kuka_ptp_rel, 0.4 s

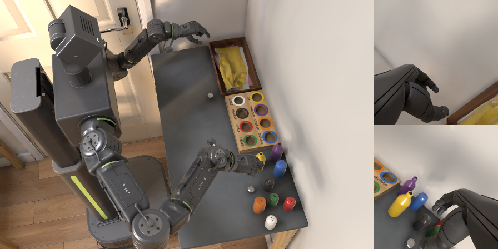R joints 112 75 -122 125 45 -54 70, 508 -305 152, 16 -1 -99, 99 -6 16, 52, tips 13 7 105, 20 72 105, 5 71 105, -8 34 56, -18 33 50. L joints 4 23 8 137 19 -66 11, 507 266 197, 62 -2 -79, -79 3 -62, 17, tips 12 -19 105, 13 -61 106, 5 -36 62, -8 -34 55, -18 -33 50. Torso joints 689. Base. Camera 257 -789 1311, 7 52 -85, 97 -23 -6

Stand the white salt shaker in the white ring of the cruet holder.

R: PTP_REL {A1 -1.29, A2 3.93, A3 0.74, A4 -12.81, A5 11.71, A6 8.46, A7 -19.23}
R: GRIP(52.2)
L: GRIP(17.4)
